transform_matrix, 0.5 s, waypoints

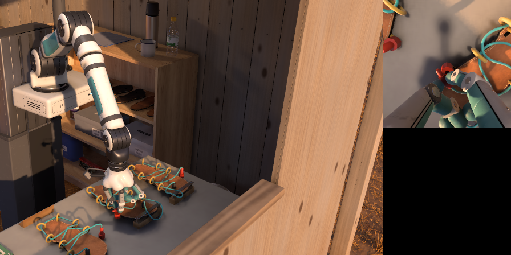R 604 -236 67, 1 1 -100, 35 94 2, 37, tips 0 25 106, 10 -3 148, 16 22 108, -16 22 108, -12 -3 149. Base. Camera 1419 -1240 975, -44 79 -43, 85 51 7
matrix: -0.935 0.354 0.011 0.604 0.354 0.935 0.015 -0.236 -0.005 0.018 -1.000 0.067; gripper: 0.037; thumb: 0.000 0.025 0.106; index: 0.010 -0.003 0.148; middle: 0.016 0.022 0.108; ring: -0.016 0.022 0.108; little: -0.012 -0.003 0.149
base: 0.000 0.000 0.000

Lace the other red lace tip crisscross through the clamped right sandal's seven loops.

matrix: -0.926 0.379 0.007 0.602 0.379 0.925 0.012 -0.231 -0.002 0.014 -1.000 0.063; thumb: 0.000 0.025 0.107; index: 0.003 -0.002 0.145; middle: 0.016 0.021 0.108; ring: -0.016 0.021 0.108; little: -0.006 -0.003 0.146
